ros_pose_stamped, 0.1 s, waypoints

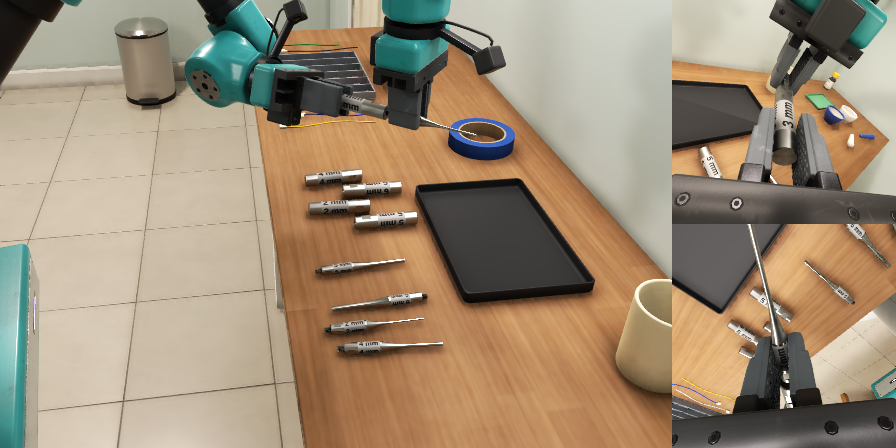R 642 25 196, 1 1 -100, -77 -64 -1, 11. L 577 103 191, 64 -77 0, -73 -60 32, 18. Camera 303 -650 545, 28 78 -56, 94 -34 1
right_pose: {position: {x: 0.6417, y: 0.0254, z: 0.1962}, orientation: {x: -0.905, y: 0.425, z: -0.001, w: 0.004}}
right_gripper: {position: 0.0113}
left_pose: {position: {x: 0.5772, y: 0.1035, z: 0.1905}, orientation: {x: 0.681, y: -0.194, z: 0.581, w: 0.400}}
left_gripper: {position: 0.0183}

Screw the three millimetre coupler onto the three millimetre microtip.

right_pose: {position: {x: 0.6416, y: 0.0251, z: 0.1967}, orientation: {x: -0.907, y: 0.421, z: -0.001, w: 0.002}}
right_gripper: {position: 0.0002}
left_pose: {position: {x: 0.5768, y: 0.1033, z: 0.1906}, orientation: {x: 0.681, y: -0.185, z: 0.580, w: 0.407}}
left_gripper: {position: 0.0283}
